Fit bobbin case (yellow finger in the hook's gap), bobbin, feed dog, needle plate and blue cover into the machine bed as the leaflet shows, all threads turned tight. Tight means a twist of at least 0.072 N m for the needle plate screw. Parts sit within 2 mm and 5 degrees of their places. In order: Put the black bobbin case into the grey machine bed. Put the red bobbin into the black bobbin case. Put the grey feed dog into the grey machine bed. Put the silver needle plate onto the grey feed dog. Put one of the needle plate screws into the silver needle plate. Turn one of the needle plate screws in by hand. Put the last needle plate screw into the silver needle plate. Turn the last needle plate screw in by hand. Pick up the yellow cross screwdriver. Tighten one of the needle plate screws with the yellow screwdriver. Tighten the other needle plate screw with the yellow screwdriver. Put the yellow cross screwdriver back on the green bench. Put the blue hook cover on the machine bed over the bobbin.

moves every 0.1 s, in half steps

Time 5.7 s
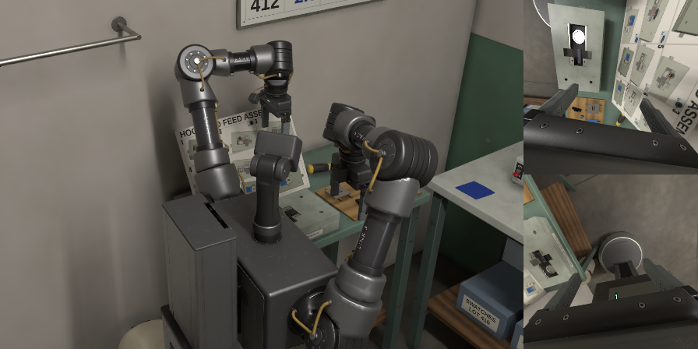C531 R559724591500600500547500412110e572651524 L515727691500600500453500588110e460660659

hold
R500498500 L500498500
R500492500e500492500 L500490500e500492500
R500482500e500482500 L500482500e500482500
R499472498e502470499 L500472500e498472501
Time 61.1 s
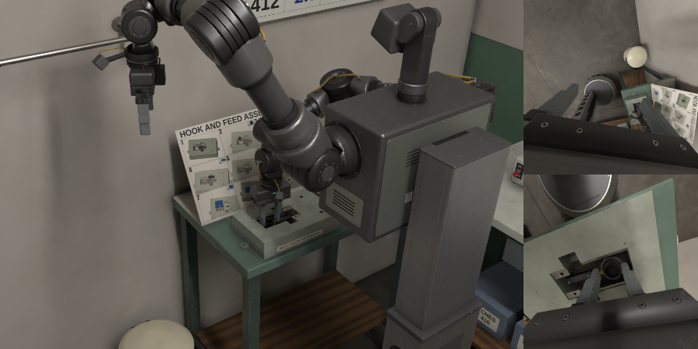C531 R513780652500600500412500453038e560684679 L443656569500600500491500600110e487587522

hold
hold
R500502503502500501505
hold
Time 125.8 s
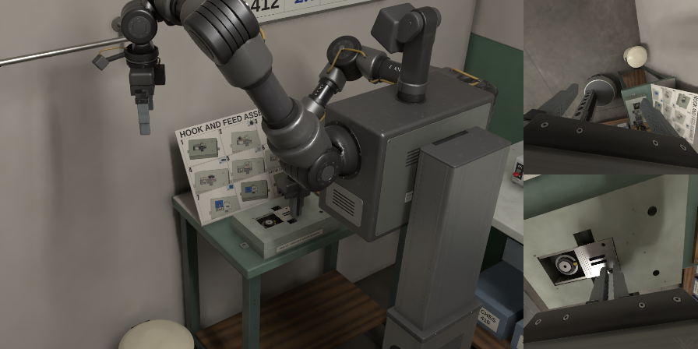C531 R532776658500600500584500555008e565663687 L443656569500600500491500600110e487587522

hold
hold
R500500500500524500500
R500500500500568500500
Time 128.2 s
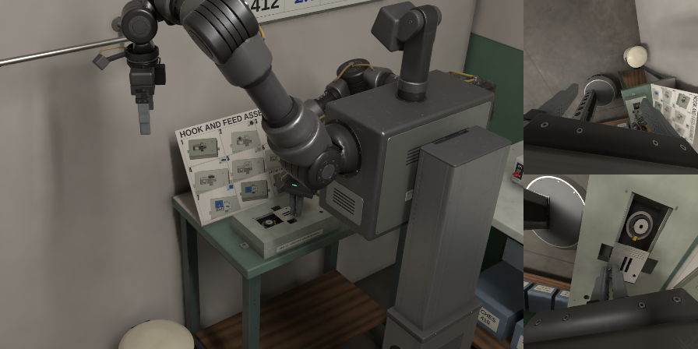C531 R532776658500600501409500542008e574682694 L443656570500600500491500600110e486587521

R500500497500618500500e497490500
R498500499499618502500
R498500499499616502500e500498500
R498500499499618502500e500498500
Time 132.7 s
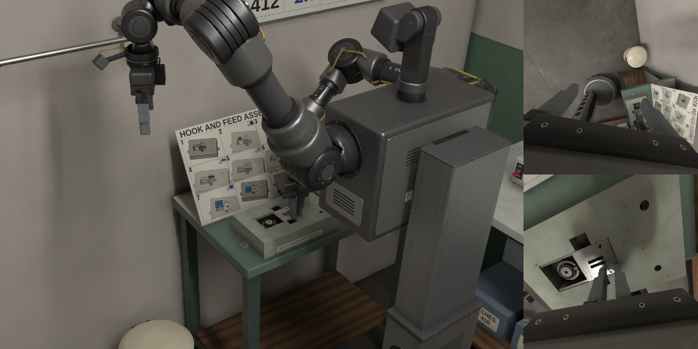C531 R532777658500600500590500543014e566665688 L443656569500600500491500600110e487587521

hold
hold
R500500500500500500500
hold
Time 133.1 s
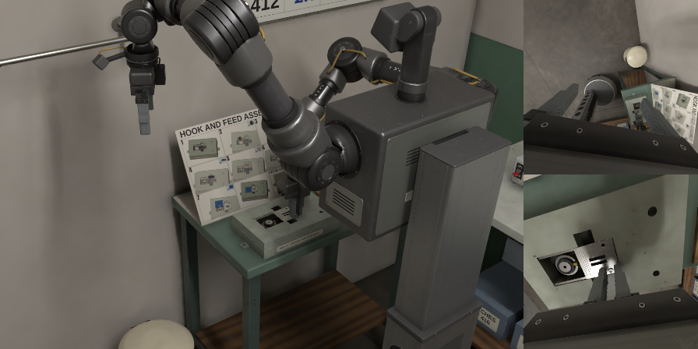C531 R532776658500600500584500555014e566665688 L443656569500600500491500600110e487587521

R500500500500500500496
hold
hold
hold
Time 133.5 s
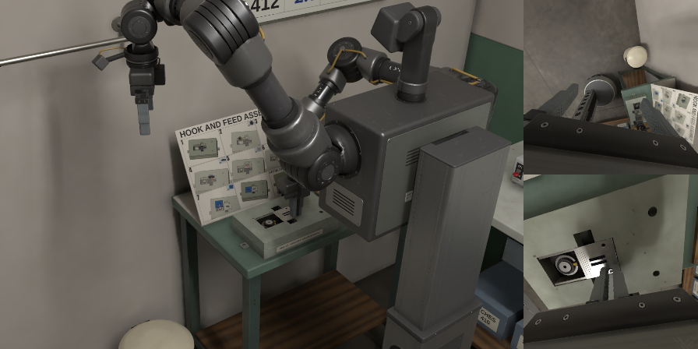C531 R532776658500600500584500555009e566665688 L443656569500600500491500600110e487587521

R500500500500500500497
hold
R498500499500508500500
R498500499500546500500
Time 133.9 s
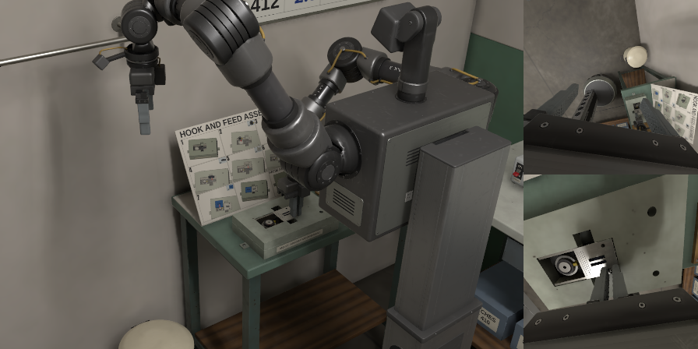C531 R532776658500600501585500553008e566665688 L443656569500600500491500600110e487587521

R498500499499588502500
R498500499499614502500
R498500499499620502500
R498500499500620500500
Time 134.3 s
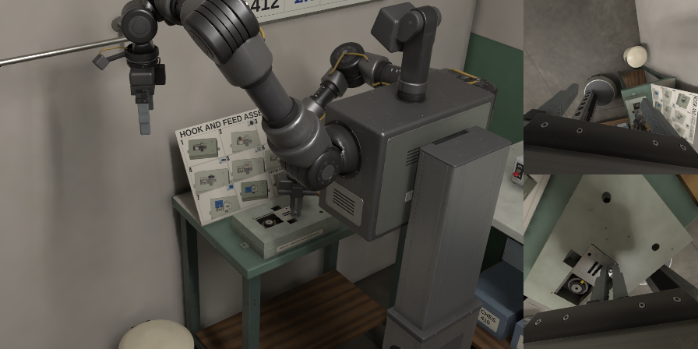C531 R532776658500600500600500497008e568670690 L443656570500600500491500600110e487587521

R498500499500618500500
R498500499499618502500
R498500499499618502500
R498500499499620502500
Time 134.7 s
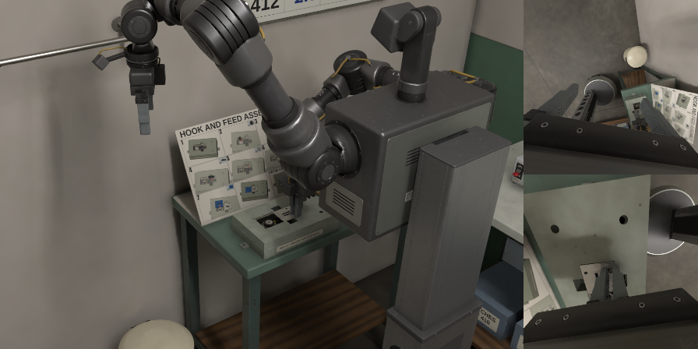C531 R532776658500600500565500424008e571677693 L443656569500600500491500600110e487587521

R498500499500620500500e509524504
R498500499500618500500
R498500499500618500500e509518504
R498500499500620503500e507506505
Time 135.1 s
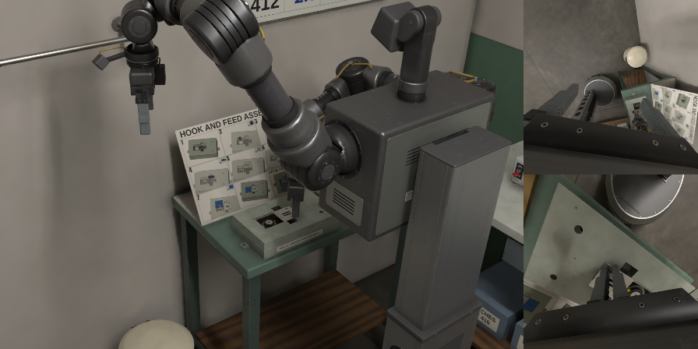C531 R532777658501600500477500403008e573681693 L443656569500600500491500600110e487587521

R498500499500618503500
R498500499500616500500e500500500
R498500499498618499500e502498501
R498500499500618500500e498496499
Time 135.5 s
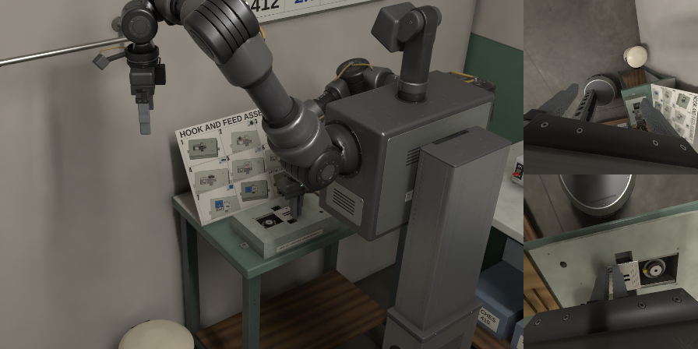C531 R532777658500600500413500451008e573682694 L443656569500600500491500600110e487587521

R498500499500620500500e503500502
R498500499500618500500e498498499
R498500499500618500500e500498500
R498500499500618500500e502502501
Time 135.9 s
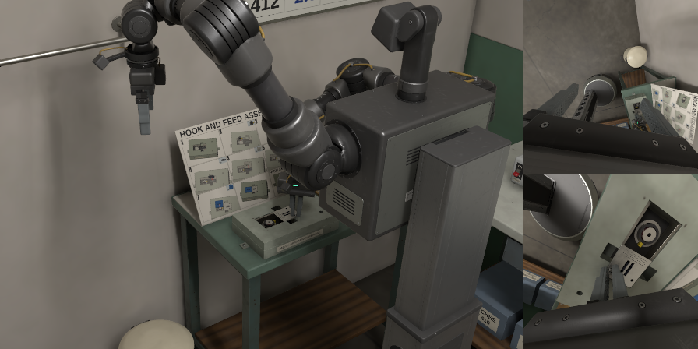C531 R532777658500600500402500521008e573682693 L443656569500600500491500600110e487587521

R498500499500618500500e502500501
R498500499499618502500e503504502
R498500499500620500500e500496500
R498500499500618500500
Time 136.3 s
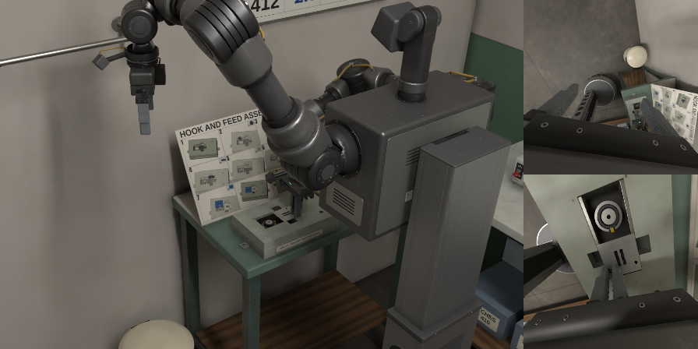C531 R532777658500600500460500591008e573682694 L443656569500600500491500600110e487587521

R498500499500618500500e500500500
R498500499499620502500e500500500
R498500499499610502500
R498500499500570500500
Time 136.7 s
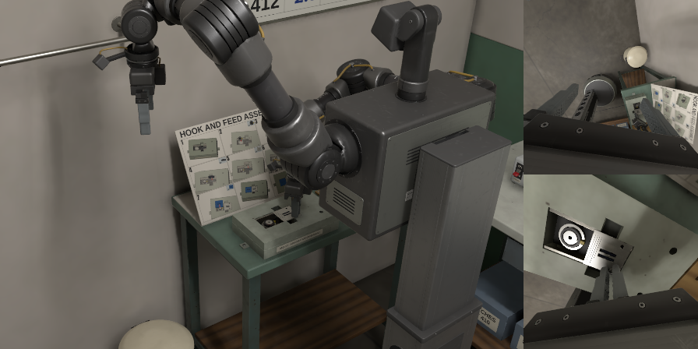C531 R532777658500600500539500592008e574683694 L443656569500600500491500600110e486586521

R498500499500528500500
hold
hold
R498500499499498502506
